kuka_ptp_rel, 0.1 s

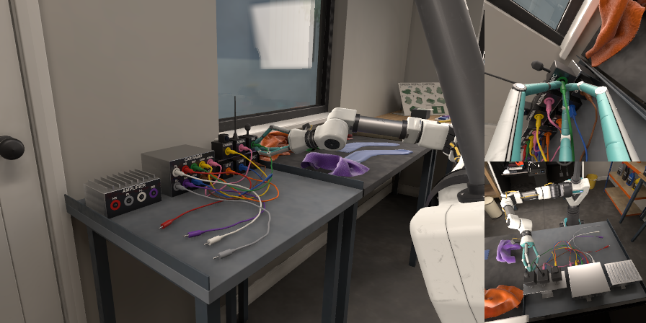R joints 138 81 -109 103 -123 26 40, 827 -402 94, 96 10 -24, -24 -2 -97, 5, tips 0 -15 198, 3 4 199, -5 4 199. Torso joints 98. Base. Camera 87 522 357, 64 -72 -26, -75 -66 0

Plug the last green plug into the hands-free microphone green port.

PTP_REL {A1 0.10, A2 -0.28, A3 -0.29, A4 -0.31, A5 -0.03, A6 -0.18, A7 0.12}
GRIP(7.4)
SET_thumb({thumb_x 0.0, thumb_y 1.8, thumb_z 0.0})
SET_index({index_x -1.3, index_y -0.8, index_z -1.0})
SET_middle({middle_x 1.6, middle_y -0.8, middle_z -0.8})
